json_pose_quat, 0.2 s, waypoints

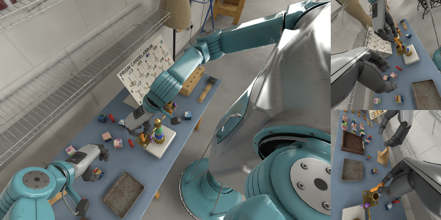R 372 173 333, 0 -1 -100, 67 75 0, 4, tips 15 33 124, 16 60 126, 7 45 64. L 401 340 363, 0 0 -100, -33 94 0, 40, tips 15 -19 124, 24 -74 126, 6 -74 125. Base. Camera 145 347 875, 31 -46 -83, -85 -52 -3
{"right": {"position": [0.372, 0.173, 0.333], "rotation": [0.001, 0.356, 0.934, -0.002], "gripper": 0.004, "thumb": [0.015, 0.033, 0.124], "index": [0.016, 0.060, 0.126], "middle": [0.007, 0.045, 0.064]}, "left": {"position": [0.401, 0.340, 0.363], "rotation": [0.002, 0.170, -0.986, -0.001], "gripper": 0.040, "thumb": [0.015, -0.019, 0.124], "index": [0.024, -0.074, 0.126], "middle": [0.006, -0.074, 0.125]}, "base": [0.000, 0.000, 0.000]}

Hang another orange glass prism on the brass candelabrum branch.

{"right": {"position": [0.373, 0.174, 0.303], "gripper": 0.000, "thumb": [0.016, 0.039, 0.123], "index": [0.017, 0.055, 0.124]}, "left": {"position": [0.401, 0.340, 0.362], "thumb": [0.015, -0.020, 0.124], "middle": [0.006, -0.073, 0.125]}}
